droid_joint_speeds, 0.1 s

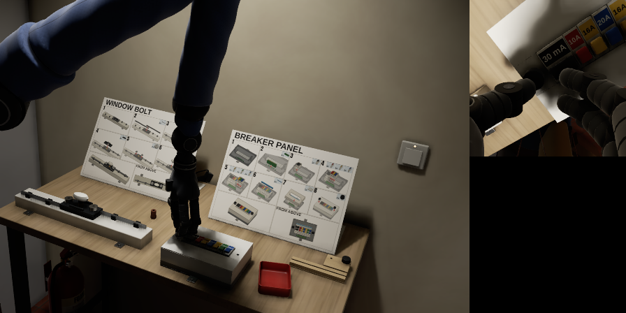R joints 19 131 -74 140 -30 -4 -98, 191 -645 104, 3 0 -100, -93 -37 -2, 23, tips 0 -24 177, 15 21 179, -15 22 178. Torso joints 759. Base. Camera -966 -582 829, 90 -15 -40, -12 -99 9

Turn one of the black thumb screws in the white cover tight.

[0.04, -0.01, 0.00, 0.08, -0.02, -0.12, 1.72, 0.85, 0.000, 0.000, 0.000, 0.000, 0.000, 0.000, 0.000, 0.000, 0.000, 0.000, 0.000, 0.000, 0.00]
